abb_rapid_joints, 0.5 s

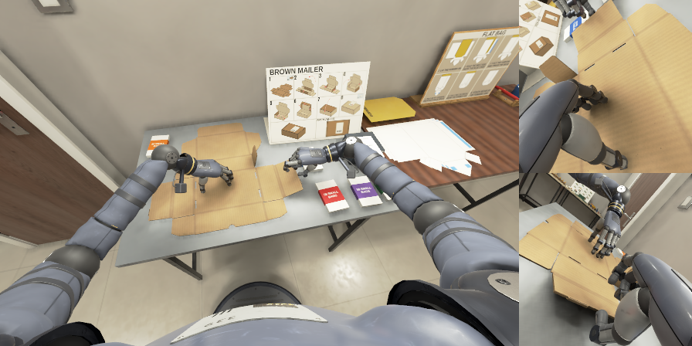R joints 37 38 -44 65 122 -71 -94, 533 -175 37, 3 51 -86, 4 86 51, 25, tips 16 19 106, 16 75 108, 6 43 74, -10 40 66, -21 39 59. L joints 32 29 -39 88 67 -70 -45, 520 111 16, 1 0 -100, -26 97 0, 87, tips 14 2 125, 21 -96 126, 4 -104 125, -12 -100 122, -27 -98 105. Torso joints 725. Base. Head -6 54. Camera 118 -10 627, 59 -6 -81, -11 -99 0
T_ROB_R: MoveAbsJ [37.0,38.4,-43.9,65.2,121.5,-70.6,-93.8], vmax, fine, tool0;
T_ROB_R: g_MoveTo 25.4;
T_ROB_R: Set_thumb [16.2,19.0,105.8];
T_ROB_R: Set_index [16.3,75.3,107.5];
T_ROB_R: Set_middle [6.2,43.5,74.3];
T_ROB_R: Set_ring [-9.9,39.9,65.7];
T_ROB_R: Set_little [-21.5,39.1,59.4];
T_ROB_L: MoveAbsJ [32.5,29.0,-39.4,87.9,66.8,-69.6,-45.2], vmax, fine, tool0;
T_ROB_L: g_MoveTo 86.7;
T_ROB_L: Set_thumb [14.4,2.0,125.4];
T_ROB_L: Set_index [21.2,-95.8,126.4];
T_ROB_L: Set_middle [3.6,-103.6,124.8];
T_ROB_L: Set_ring [-12.4,-100.0,121.6];
T_ROB_L: Set_little [-27.4,-98.3,105.5];
Set_torso [724.8];
Set_base [0.0,0.0,0.0];
Set_head [-6.1,53.9];

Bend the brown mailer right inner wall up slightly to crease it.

T_ROB_R: MoveAbsJ [40.8,39.8,-49.2,74.2,117.3,-64.8,-83.1], vmax, fine, tool0;
T_ROB_R: g_MoveTo 23.8;
T_ROB_R: Set_thumb [16.7,20.1,105.0];
T_ROB_R: Set_index [15.9,75.8,107.9];
T_ROB_R: Set_middle [6.2,43.6,74.6];
T_ROB_R: Set_ring [-10.0,39.9,65.7];
T_ROB_R: Set_little [-21.2,39.1,59.5];
T_ROB_L: MoveAbsJ [32.7,28.2,-40.9,85.6,65.0,-70.0,-45.1], vmax, fine, tool0;
T_ROB_L: g_MoveTo 70.6;
T_ROB_L: Set_thumb [15.4,-5.9,126.4];
T_ROB_L: Set_index [21.3,-93.8,126.3];
T_ROB_L: Set_middle [3.6,-99.6,125.8];
T_ROB_L: Set_ring [-12.5,-99.8,121.6];
T_ROB_L: Set_little [-27.6,-99.9,105.2];
Set_head [-5.9,53.9];
